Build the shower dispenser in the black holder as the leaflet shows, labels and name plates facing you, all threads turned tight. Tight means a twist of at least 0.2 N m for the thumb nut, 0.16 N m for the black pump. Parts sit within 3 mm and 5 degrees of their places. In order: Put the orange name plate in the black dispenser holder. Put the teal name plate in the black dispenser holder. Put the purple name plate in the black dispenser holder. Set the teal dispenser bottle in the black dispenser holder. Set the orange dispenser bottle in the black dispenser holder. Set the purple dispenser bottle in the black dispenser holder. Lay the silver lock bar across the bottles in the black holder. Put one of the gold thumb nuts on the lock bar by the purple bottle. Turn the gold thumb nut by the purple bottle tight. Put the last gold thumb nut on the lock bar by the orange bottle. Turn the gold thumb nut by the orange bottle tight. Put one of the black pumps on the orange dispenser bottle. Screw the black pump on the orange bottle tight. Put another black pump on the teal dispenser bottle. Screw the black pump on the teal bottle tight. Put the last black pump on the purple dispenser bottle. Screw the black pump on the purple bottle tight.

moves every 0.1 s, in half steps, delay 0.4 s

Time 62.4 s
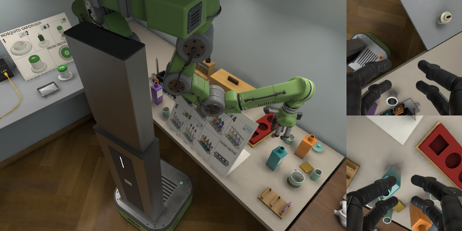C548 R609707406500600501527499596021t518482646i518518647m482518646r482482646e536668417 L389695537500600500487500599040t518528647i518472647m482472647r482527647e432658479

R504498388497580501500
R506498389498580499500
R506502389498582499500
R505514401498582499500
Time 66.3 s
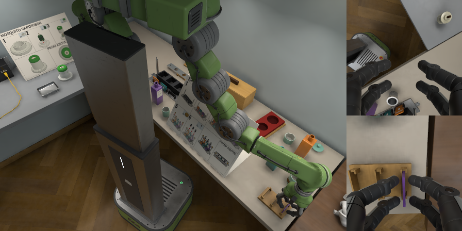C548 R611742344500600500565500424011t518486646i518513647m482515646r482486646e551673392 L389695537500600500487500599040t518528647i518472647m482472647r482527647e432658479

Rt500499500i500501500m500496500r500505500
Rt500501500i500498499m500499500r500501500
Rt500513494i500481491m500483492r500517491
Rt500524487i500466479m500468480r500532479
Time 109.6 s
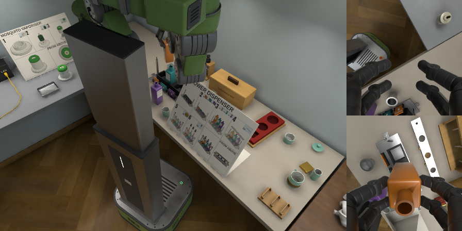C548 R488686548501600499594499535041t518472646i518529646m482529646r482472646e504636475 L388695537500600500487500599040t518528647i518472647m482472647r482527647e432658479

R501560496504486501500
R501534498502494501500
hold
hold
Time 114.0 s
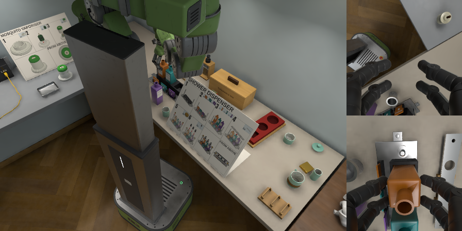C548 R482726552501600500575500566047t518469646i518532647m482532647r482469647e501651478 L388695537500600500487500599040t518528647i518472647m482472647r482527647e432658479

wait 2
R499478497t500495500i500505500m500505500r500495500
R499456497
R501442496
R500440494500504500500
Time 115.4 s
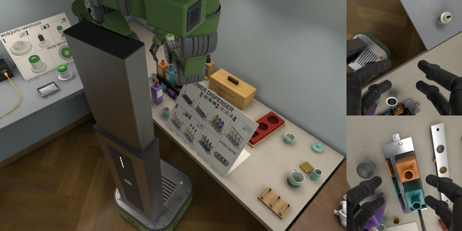C548 R481706546500600501592500540065t518459647i518541647m482541646r482459646e501649471 L388695537500600500487500599040t518528647i518472647m482472647r482527647e432658479

R483508397497574501500
R485512404496574500500
R488526425496566499500
R492540448498554499500
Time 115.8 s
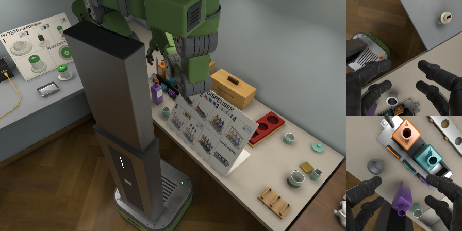C548 R478703527500600502599500486066t518459647i518541647m482541646r482459646e503656455 L388695537500600500487500599040t518528647i518472647m482472647r482527647e432658479

R496542471498532499500
R500534489
R501520498
hold
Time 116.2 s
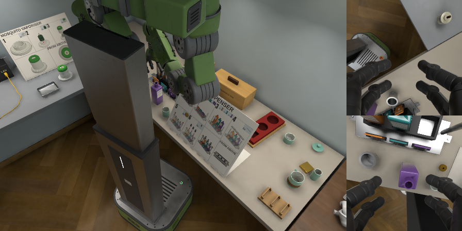C548 R474706508500600501578501438066t518459647i518541647m482541646r482459646e506663440 L388695537500600500487500599040t518528647i518472647m482472647r482527647e432658479

hold
hold
R503518497499498502500
R504536500499496502500
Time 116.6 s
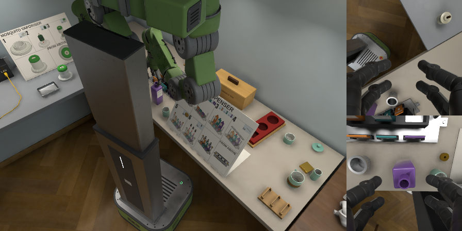C548 R474713505501600500569500427066t518459647i518541647m482541646r482459646e507667437 L388695537500600500487500599040t518528647i518472647m482472647r482527647e432658479

R504548500
R503550499502498501500
R501546498
R501536498
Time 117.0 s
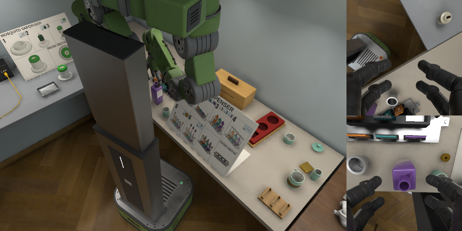C548 R474716504500600499570500428066t518459647i518541647m482541646r482459646e507667437 L388695537500600500487500599040t518528647i518472647m482472647r482527647e432658479

R501518498
hold
R501500496
hold
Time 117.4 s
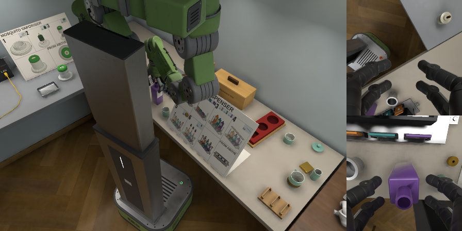C548 R474726505500600500571500429066t518459647i518541647m482541646r482459646e508671436 L388695537500600500487500599040t518528647i518472647m482472647r482527647e432658479

hold
hold
Rt500505500i500495500m500495500r500505500
hold
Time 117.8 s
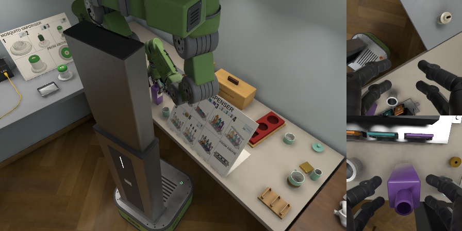C548 R474727505500600500571500429066t518459647i518541647m482541646r482459646e508672436 L388695537500600500487500599040t518528647i518472647m482472647r482527647e432658479

Rt500505500i500495500m500495500r500505500
Rt500505500i500495500m500495500r500505500
Rt500505500i500495500m500495500r500505500
Rt500505500i500495500m500495500r500505500
Rt500505500i500495500m500495500r500505500
Rt500505500i500494500m500495500r500505500
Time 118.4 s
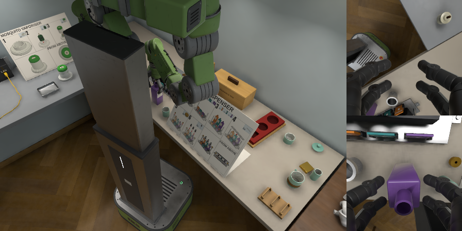C548 R474727505500600500571500429057t518463647i518536647m482537646r482464646e508672436 L388695537500600500487500599040t518528647i518472647m482472647r482527647e432658479

Rt501500500i500498500m500495500r500501500
Rt500512497i500482495m500483496r500517496
Rt500525491i500466486m500467487r500534487
Rt500535485i500454477m500455478r500547477
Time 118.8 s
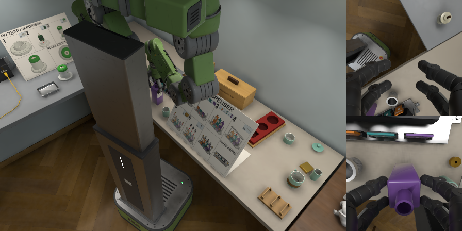C548 R474727505500600500571500429046t518469647i518531647m482531647r482469647e508672436 L388695537500600500487500599040t518528647i518472647m482472647r482527647e432658479

Rm500456478r500545477
Rt500532486
Rr500544478
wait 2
R501476498500506500500
R503450497500514500500
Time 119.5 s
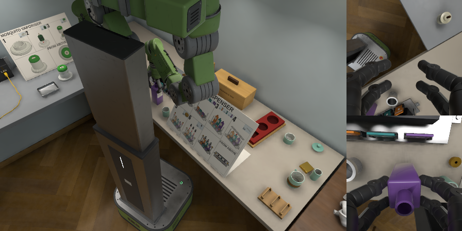C548 R474728505500600500571500429041t518472646i518529646m482529646r482472646e508672436 L388695537500600500487500599040t518528647i518472647m482472647r482527647e432658479

R507424494500534500500
R514410490500556500500
R531414480500572500500
R551432472498576499500
R567458480498578499500
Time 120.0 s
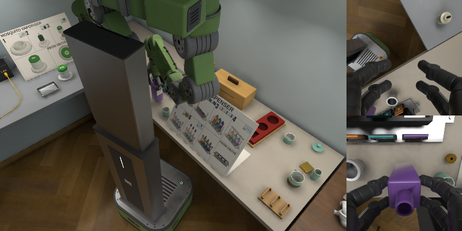C548 R475721505500600500565500424041t518472646i518529646m482529646r482472646e508671436 L388695537500600500487500599040t518528647i518472647m482472647r482527647e432658479

R576482503498578499500
R568496541498574499500
R556498577498568499500
R553498593498566499500
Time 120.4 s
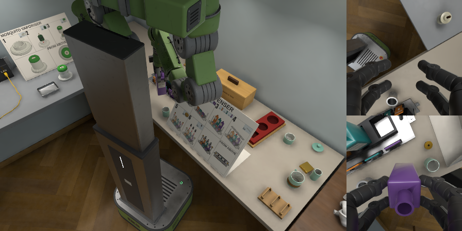C548 R482705501499600501519501402041t518472646i518529646m482529646r482472646e510666433 L388695537500600500487500599040t518528647i518472647m482472647r482527647e432658479

R552502588501566498500
R551522564501566498500
R544540536503562499500
R528542511503542499500
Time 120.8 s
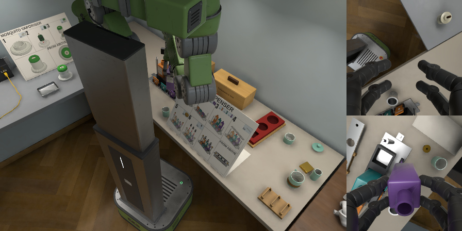C548 R496704511499600500466499406041t518472646i518529646m482529646r482472646e511666438 L389695537500600500487500599040t518528647i518472647m482472647r482527647e432658479

R511534498503520499500
R501520496
hold
hold
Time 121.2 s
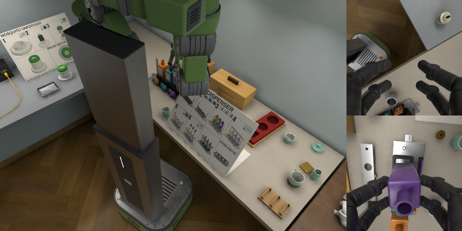C548 R506710524500600499428499431041t518472646i518529646m482529646r482472646e512669451 L388695537500600500487500599040t518528647i518472647m482472647r482527647e432658479

hold
R501502496502502501500
R501506492
R501504492502502501500
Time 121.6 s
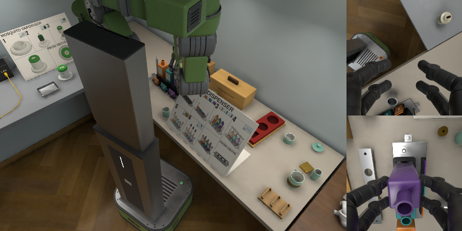C548 R506714524500600500425500434041t518472646i518529646m482529646r482472646e513672450 L388695537500600500487500599040t518528647i518472647m482472647r482527647e432658479

hold
hold
hold
hold
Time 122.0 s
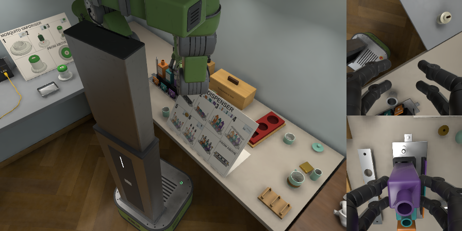C548 R506715524500600501424500435041t518472646i518529646m482529646r482472646e513673449 L388695537500600500487500599040t518528647i518472647m482472647r482527647e432658479

R501504498
R501510498
hold
hold
hold
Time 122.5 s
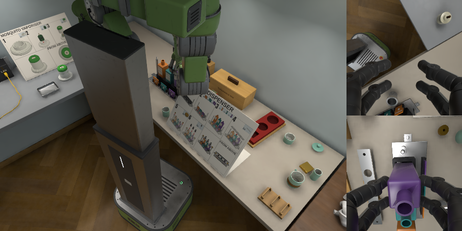C548 R506715524500600501424500435041t518472646i518529646m482529646r482472646e513673449 L388695537500600500487500599040t518528647i518472647m482472647r482527647e432658479

R500510496
R500524496
R501530496
R501526498
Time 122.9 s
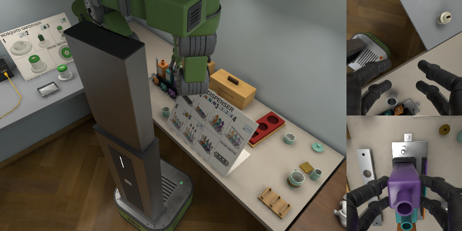C548 R506716524500600501424500435041t518472646i518529646m482529646r482472646e513674449 L388695537500600500487500599040t518528647i518472647m482472647r482527647e432658479

R501524498
R501520496
R501512496
hold
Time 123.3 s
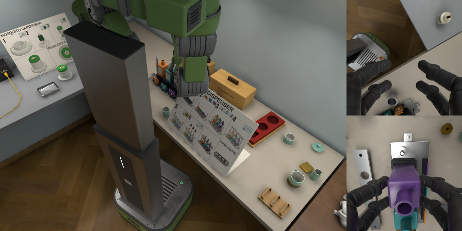C548 R506721523500600501424500435041t518472646i518529646m482529646r482472646e513675448 L388695537500600500487500599040t518528647i518472647m482472647r482527647e432658479

hold
hold
R499498497t500517495i500475492m500475492r500524492
Rt500500501i500499500m500499500r500501500
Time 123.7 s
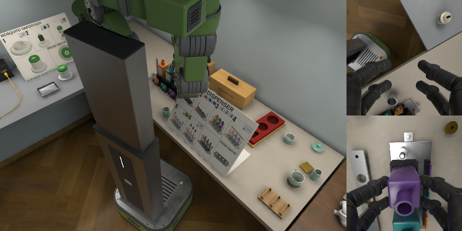C548 R507726524500600501424500435041t518472646i518529646m482529646r482472646e513676447 L388695537500600500487500599040t518528647i518472647m482472647r482527647e432658479

Rt500499500i500501500m500501500r500499500
Rt500499500i500501500m500501500r500499500
Rt500499499i500501500m500501500r500499500
Rt500498500i500502500m500502500r500498500
Rt500495500i500505500m500505500r500495500
Rt500495500r500495500
Rt500497500r500497500
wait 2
